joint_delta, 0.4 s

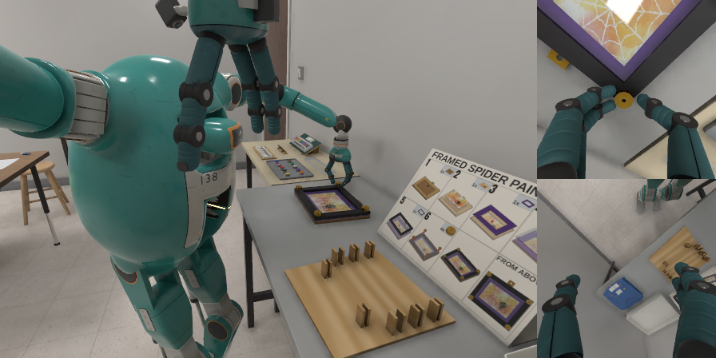R joints 94 80 -48 107 115 -115 -34, 370 -286 1195, 0 0 -100, 0 100 0, 126, tips 0 -75 146, 12 74 147, -12 74 147. L joints 2 87 -18 87 -90 66 163, 310 599 805, 2 -2 -100, -97 25 -2, 28, tips 0 23 145, 12 -22 147, -12 -22 147. Torso joints 487. Base. Camera 529 -545 1264, -39 84 -37, 91 42 -1

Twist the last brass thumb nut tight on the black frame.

R501499500500500500501500i500500500m500500500 L510487492487492501492499t500500500i500500500m500500500 B500500500
